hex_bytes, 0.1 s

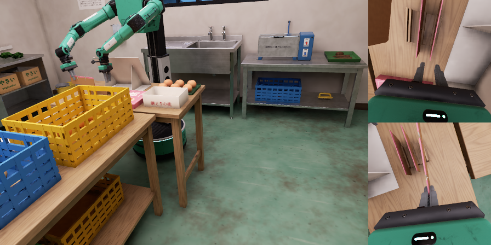R -871 488 1919, 30 94 -16, -49 1 -87, 2. L -615 515 1904, 1 100 0, 33 0 94, 27. Base. Camera 1435, -3 43 90, 100 7 0

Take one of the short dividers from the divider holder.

70D8037967D7804876FF091C807832800800800C16800800800
